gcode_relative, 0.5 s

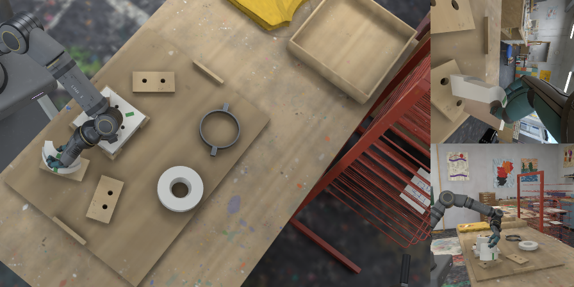R 422 48 128, -58 -35 -73, 52 -86 0, 17, tips 15 25 104, 14 55 104, 3 53 104. Base. Camera 1016 -78 1847, -20 28 -94, 58 80 12

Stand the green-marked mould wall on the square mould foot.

G91 G1 X-0.1 Y1.1 Z8.6 A0.0 B0.0 C0.0 S1.8
M100 (thumb) -2.9 0.2 0.1
M100 (index) 0.0 -1.5 -0.5
